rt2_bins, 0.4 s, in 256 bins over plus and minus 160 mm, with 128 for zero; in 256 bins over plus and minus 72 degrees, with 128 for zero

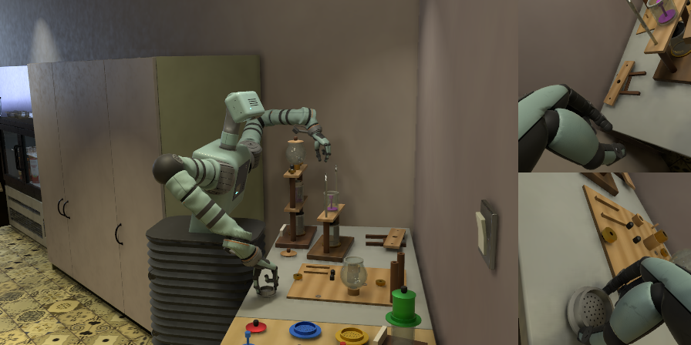R 310 -455 21, 0 0 -100, 79 61 0, 27, tips 12 12 104, 12 67 105, 6 37 57. L 411 317 287, 0 0 -100, -83 55 0, 9, tips 13 -24 105, 13 -55 105, 5 -36 62. Base. Camera 626 -1990 697, -21 96 -20, 98 20 -3

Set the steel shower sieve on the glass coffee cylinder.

0 130 131 149 128 128 128 215 128 128 128 128 128 128 128 128 126 128 128 128 128 128 128 225 128 128 128 128 128 128 128 128 128 128 128 128
